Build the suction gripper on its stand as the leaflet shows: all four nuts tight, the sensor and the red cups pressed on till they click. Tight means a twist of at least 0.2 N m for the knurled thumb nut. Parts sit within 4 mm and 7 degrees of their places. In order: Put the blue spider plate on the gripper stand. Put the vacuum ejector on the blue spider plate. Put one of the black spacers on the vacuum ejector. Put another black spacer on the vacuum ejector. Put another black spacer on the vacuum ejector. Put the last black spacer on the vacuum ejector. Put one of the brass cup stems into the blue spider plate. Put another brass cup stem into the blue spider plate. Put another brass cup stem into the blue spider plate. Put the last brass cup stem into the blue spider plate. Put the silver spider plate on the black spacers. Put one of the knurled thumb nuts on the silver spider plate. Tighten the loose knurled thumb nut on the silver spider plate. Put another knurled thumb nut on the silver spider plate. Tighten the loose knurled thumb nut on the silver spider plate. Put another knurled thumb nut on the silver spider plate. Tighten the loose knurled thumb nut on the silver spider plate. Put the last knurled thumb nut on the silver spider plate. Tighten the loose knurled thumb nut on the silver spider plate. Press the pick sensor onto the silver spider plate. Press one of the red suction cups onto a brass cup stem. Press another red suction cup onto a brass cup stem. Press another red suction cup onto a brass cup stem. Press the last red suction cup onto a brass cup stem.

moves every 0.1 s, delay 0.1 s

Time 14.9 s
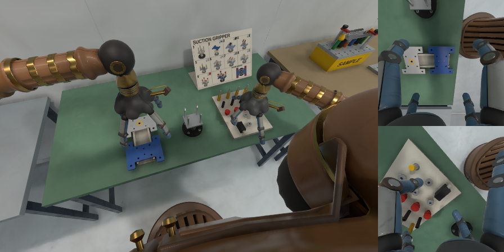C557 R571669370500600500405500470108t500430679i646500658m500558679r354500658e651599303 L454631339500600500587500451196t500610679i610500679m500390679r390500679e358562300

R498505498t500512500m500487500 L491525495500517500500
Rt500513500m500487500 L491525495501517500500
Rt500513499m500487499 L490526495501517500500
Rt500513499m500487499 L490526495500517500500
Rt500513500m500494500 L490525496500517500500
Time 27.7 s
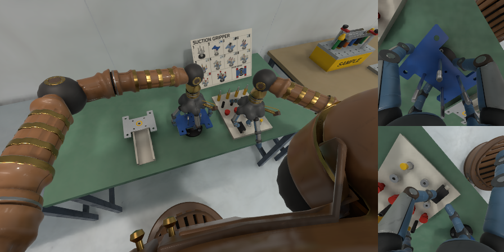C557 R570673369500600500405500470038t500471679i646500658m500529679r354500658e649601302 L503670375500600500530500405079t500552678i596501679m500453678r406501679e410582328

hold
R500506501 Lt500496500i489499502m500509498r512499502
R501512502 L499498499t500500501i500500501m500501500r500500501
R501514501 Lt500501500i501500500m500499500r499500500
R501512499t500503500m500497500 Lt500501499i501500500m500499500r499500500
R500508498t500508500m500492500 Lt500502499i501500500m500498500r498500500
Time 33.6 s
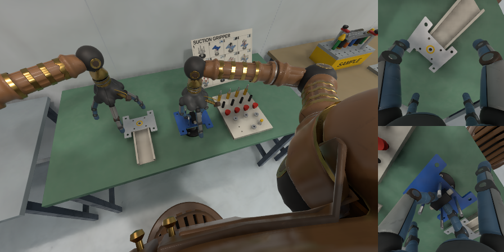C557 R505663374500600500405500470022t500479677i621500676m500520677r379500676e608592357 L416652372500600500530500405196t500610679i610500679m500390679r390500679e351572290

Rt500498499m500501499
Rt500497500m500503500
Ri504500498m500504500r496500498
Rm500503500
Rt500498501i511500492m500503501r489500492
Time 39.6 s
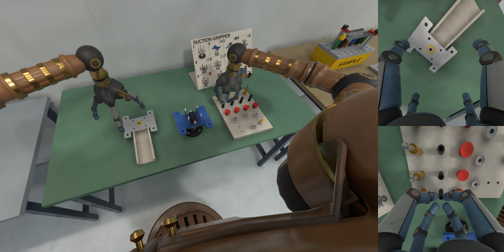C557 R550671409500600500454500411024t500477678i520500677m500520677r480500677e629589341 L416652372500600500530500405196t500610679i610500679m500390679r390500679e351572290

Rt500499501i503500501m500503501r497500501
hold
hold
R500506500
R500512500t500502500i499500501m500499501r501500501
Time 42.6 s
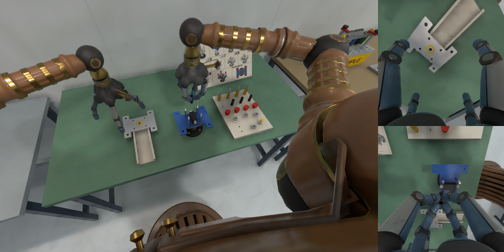C557 R500636381501600501454501411011t500485678i515500678m500516678r485500678e604572363 L416652372500600500530500405196t500610679i610500679m500390679r390500679e351572290

R488513491t500507496i489500494m500489494r511500494e487506505
R496509496
Ri490500494m500490495r510500494
R500500499
hold
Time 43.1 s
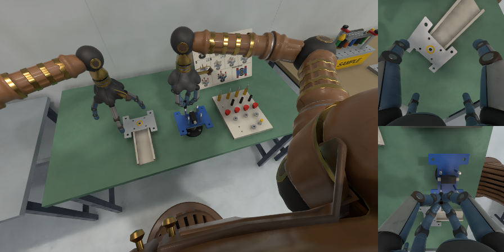C557 R495640378500600500454500411011t500485678i515500678m500515678r485500678e598574365 L416652372500600500530500405196t500610679i610500679m500390679r390500679e351572290

hold
Rt500507496i488500494m500489494r511500494
Rt500508496
Rr512500494
R501501500
R500502500
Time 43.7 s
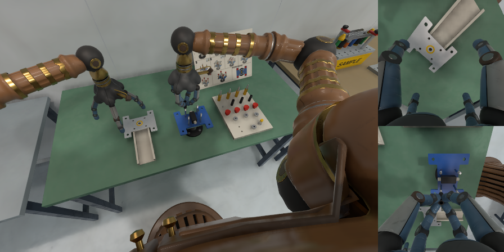C557 R495641378500600500454500411010t500485678i515500678m500515678r485500678e598575365 L416652372500600500530500405196t500610679i610500679m500390679r390500679e351572290

R500503499t500506496i490500494m501490494r510500494
R500504498t500506497i491500495m501491495r509500495
R500504498t500505497r508500495
R500503499t500506497i490500495m500491495r509500495
R500502499
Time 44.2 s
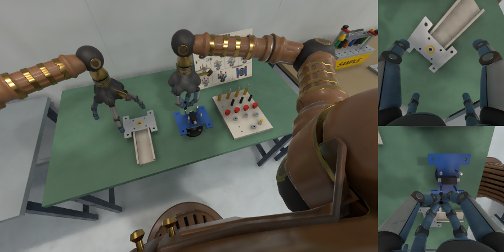C557 R495643378500600500454500411011t500485678i515500678m500515678r485500678e598576365 L416652372500600500530500405196t500610679i610500679m500390679r390500679e351572290

Rr510500495
Rt500507496i490500494
hold
hold
R500508499
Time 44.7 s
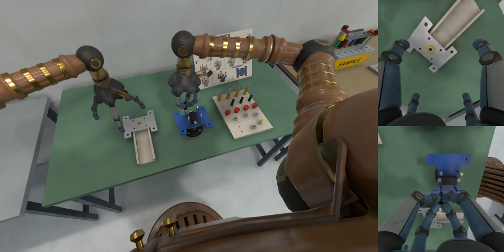C557 R495644378500600500454500411011t500485678i515500678m500515678r485500678e598576365 L416652372500600500530500405196t500610679i610500679m500390679r390500679e351572290

R500518499i489500494m500490494r510500494
R500524499r511500494
R500526498t500507496m500489494
R500523499t500508496i488500494
R500517499t500506497i491500495m500491496r509500495
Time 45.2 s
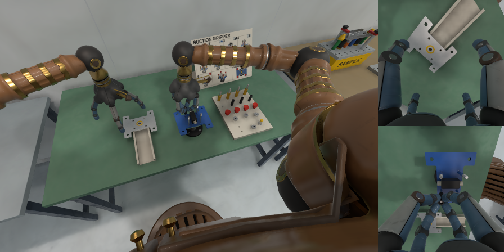C557 R495654378500600500454500411011t500485678i515500678m500515678r485500678e598583364 L416652372500600500530500405196t500610679i610500679m500390679r390500679e351572290

R500510498t500502499i497500499m500497499r503500499e499503500
R500505499t500499500i501500500m500501500r499500500
Rt500499500i501500500r499500500
Rt500498499i502500499m500502499r498500499
Rt500497500i502500500m500502500r498500500
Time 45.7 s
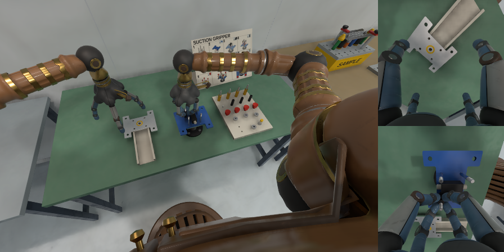C557 R495659378500600500454500411013t500484678i517500678m500517678r484500678e598585364 L416652372500600500530500405196t500610679i610500679m500390679r390500679e351572290

Rt500494500i506500500m500506500r494500500
hold
Rt500496501i507500502m500504501r495500501
R501497498i507500502m500502501
R501489498
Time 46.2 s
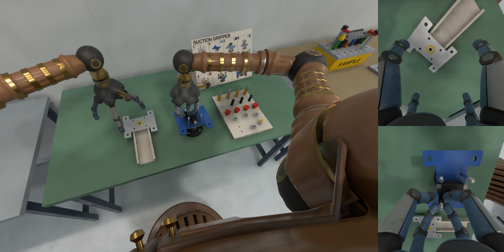C557 R495659378500600500454500411025t500477678i520500677m500522678r478500678e598585364 L416652372500600500530500405196t500610679i610500679m500390679r390500679e351572290

R500478499i506499502
R500465500i500500501
R502457500i498500500
R510456504e507476500
R520460509e513476496
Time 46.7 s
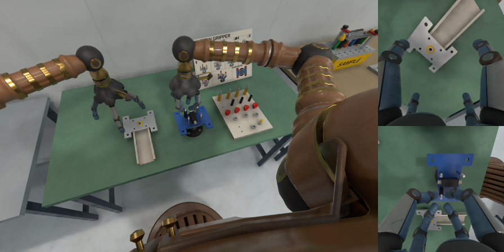C557 R495645379500600500454500411027t500476679i526500680m500523679r477500679e599578365 L416652372500600500530500405196t500610679i610500679m500390679r390500679e351572290

R532475515e524487489
R541493519e529497484
R545506522e529503482
R545512522e528507481
R544513521e526507481
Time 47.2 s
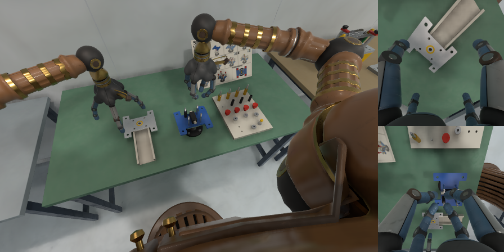C557 R513636388500600500454500411027t500476679i525500679m500523679r477500679e613572357 L416652372500600500530500405196t500610679i610500679m500390679r390500679e351573290

R543513520e524507481
R542513520e520506483
R543514520e517507484
R543514521e515507485
R543513521e515504485
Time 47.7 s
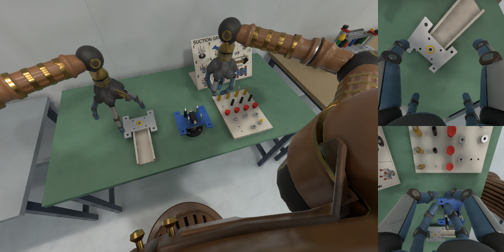C557 R538644400500600499454499411027t500476679i525500679m500523679r477500679e627576346 L416652372500600500530500405196t500610679i610500679m500390679r390500679e351572290

R542514520
R541516520
R534523517
R527530512
R516535507e499516497
